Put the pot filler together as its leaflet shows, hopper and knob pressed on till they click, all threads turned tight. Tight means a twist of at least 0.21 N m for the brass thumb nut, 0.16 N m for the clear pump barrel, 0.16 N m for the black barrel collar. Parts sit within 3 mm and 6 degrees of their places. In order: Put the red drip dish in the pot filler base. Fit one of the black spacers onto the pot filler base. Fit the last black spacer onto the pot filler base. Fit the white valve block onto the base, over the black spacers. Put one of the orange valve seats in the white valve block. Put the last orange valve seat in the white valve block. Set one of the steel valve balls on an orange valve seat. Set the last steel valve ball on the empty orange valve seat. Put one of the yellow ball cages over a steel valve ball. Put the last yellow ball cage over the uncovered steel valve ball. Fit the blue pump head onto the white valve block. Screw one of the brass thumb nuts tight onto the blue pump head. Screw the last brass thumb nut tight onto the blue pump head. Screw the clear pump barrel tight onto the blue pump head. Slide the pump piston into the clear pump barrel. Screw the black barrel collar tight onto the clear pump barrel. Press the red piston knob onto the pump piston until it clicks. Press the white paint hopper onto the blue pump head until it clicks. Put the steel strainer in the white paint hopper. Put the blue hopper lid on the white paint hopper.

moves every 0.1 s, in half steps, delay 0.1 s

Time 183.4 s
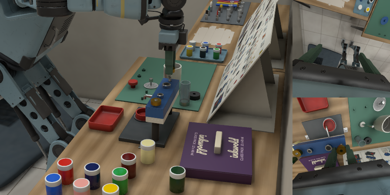C527 R514639570500600499522501597027e438585565 L502590739500600499475499403110e493566810

R500510500
R500510500
R500510500
R500512500
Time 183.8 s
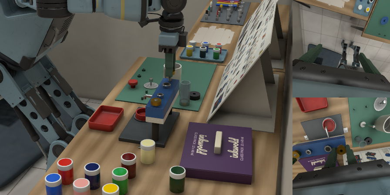C527 R514641570500600499523501597027e438586565 L502590739500600499475499403110e493566810

R500512500
R500510500
R500510500
R500510500
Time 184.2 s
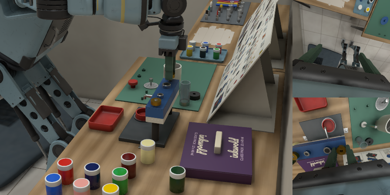C527 R514644570500600499523501597027e438587565 L502590739500600499475499403110e493566810

R500508500
hold
hold
R500502500500522500504
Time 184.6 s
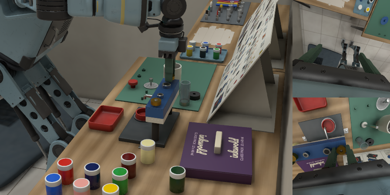C527 R514645570500600499523501597027e438588565 L502590739500600499475499403110e493566810

R500502500500548500500
R500502500500576500500
R500502500501596499500e500492500
R500502500501604499500
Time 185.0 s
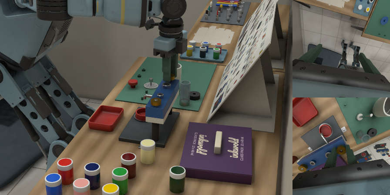C527 R514645570500600499560501580027e438588565 L502590739500600499475499403110e493566810

R500502500503608500500
R500502500503608500500
R500502500500608500500
R500502500500608500500e500494500
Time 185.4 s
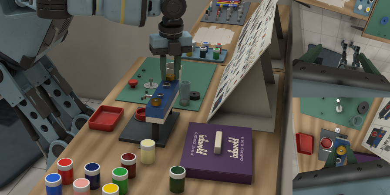C527 R514645570500600500599500513027e438587565 L502590739500600499475499403110e493566810

R500502500501608499500
R500502500501608499500
R500502500500608500500e501494501 Le499500499
R500502500501608501500
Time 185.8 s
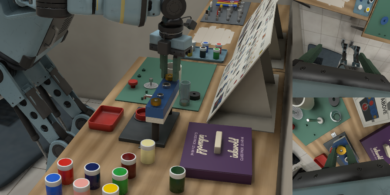C527 R514645570500600499578500438027e438586565 L502590739500600499475499403110e493565810

R500502500501608499500
R500502500500608500500
R500502500501610501500e500492503
R500502500503608500500
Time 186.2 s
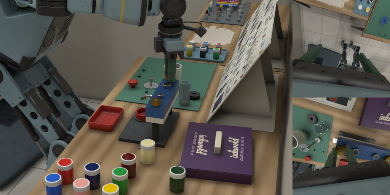C527 R514645570500600499510499400027e438585565 L502590739500600499475499403110e493566810

R500502500501608499500
R500502500500608500500
R500502500501608501500e504490504
R500502500503608500500
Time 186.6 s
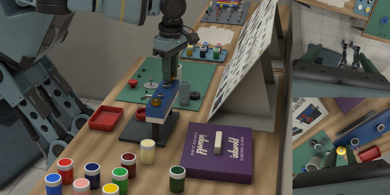C527 R514645570500600499436499423027e438584566 L502590739500600499475499403110e493565810

R500502500501608499500
R500502500500608500500
R500502500500608500500
R500502500501610499500e499490501
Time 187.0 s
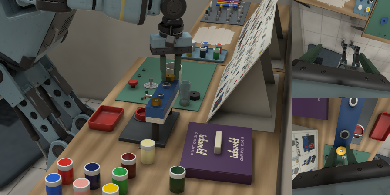C527 R514645570500600499400500493027e438583566 L502590739500600499475499403110e493565810

R500502500503608500500
R500502500501608501500
R500502500500604500500
R500502500500586500500
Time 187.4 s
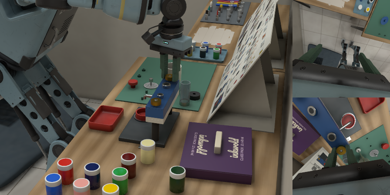C527 R514645570500600499425500567027e438581566 L502590739500600499475499403110e493565810

R500502500500562500500
R500502500500534500500
hold
hold
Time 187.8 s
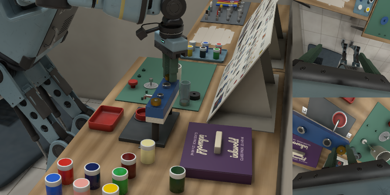C527 R514645570500600499456501590027e438581566 L502590739500600499475499403110e493565810

R500502500500478500510
R500502500500450500508e500500500
R500502500500422500500
R501498501500402500500
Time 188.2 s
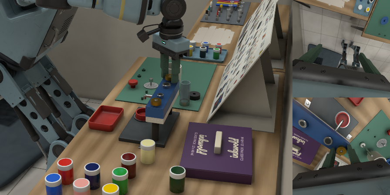C527 R514646570500600499436500577035e438581566 L502590739500600499475499403110e493566810

R500500500500392500500
R500500500500390500500e496502499
R499500499500390500500
R501498501499390499500
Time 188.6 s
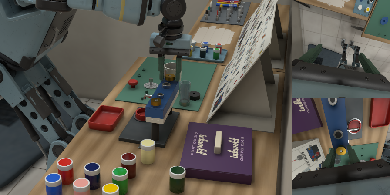C527 R514646570500600500400500508035e438582566 L502590739500600499475499403110e493565810

R500502500499392499500
R500500500500390500500e500502500
R500500500499392501500
R500498500499390499500
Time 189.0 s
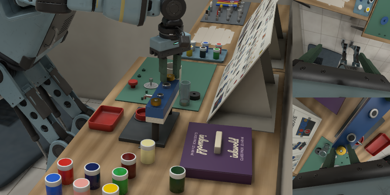C527 R514646570500600500425500434035e438583566 L502590739500600499475499403110e493565810

R500500500499390499500
R501500499500392500500
R500500500500390500500e501498501
R500502500500390500500
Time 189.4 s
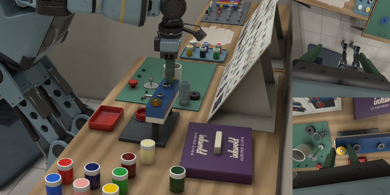C527 R514645570500600500497500400035e438585565 L502590739500600499475499403110e493565810

R500500500499390499500
R500500500499390499500
R500500500499390501500
R500500500499392501500
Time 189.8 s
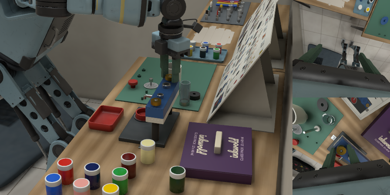C527 R514646570500600500570500429035e437586565 L502590739500600499475499403110e493566810

R501500501500392500500e501500499
R500500500500390500500
R500500500499390499500
R499502499499392499500
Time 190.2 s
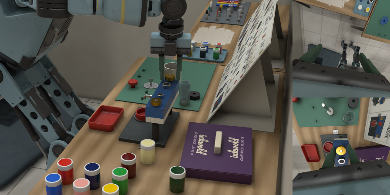C527 R514645570500600500600500502035e438586565 L502590739500600499475499403110e493565810

R500500500500390500500e499498499
R500500500499390501500
R500498500497392500500
R500498500500396500500
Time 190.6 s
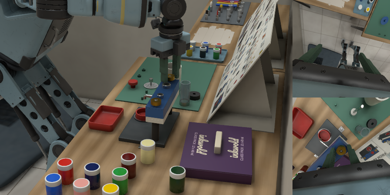C527 R514646570500600499567500574035e438587565 L502590739500600499475499403110e493566810

R500500500500412500500
R500502500500440500487
R500502500500488500500
R500500500500536500500e500490500
